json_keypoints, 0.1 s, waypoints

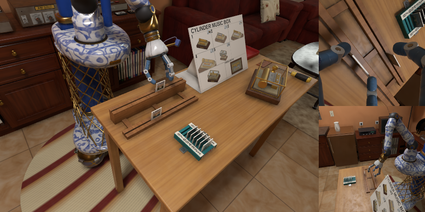R 500 116 126, 53 2 -85, 44 -86 25, 72, tips 0 -44 147, 38 22 147, -38 22 146. Base. Camera 977 -314 555, -56 49 -67, 61 79 7
{"arm": {"points": [435.8, 113.2, 227.9, 479.5, 155.4, 114.7, 519.8, 76.4, 137.9], "thumb": [0.0, -43.9, 146.8], "index": [37.9, 22.2, 146.6], "middle": [-37.8, 21.9, 146.3]}, "base": [0.0, 0.0, 0.000]}

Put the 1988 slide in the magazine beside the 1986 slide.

{"arm": {"points": [435.6, 109.5, 208.5, 481.6, 147.8, 96.3, 518.5, 75.5, 118.3], "thumb": [0.0, -40.9, 146.3], "index": [34.9, 20.2, 146.1], "middle": [-34.9, 20.3, 145.8]}, "base": [0.3, 0.1, 0.000]}
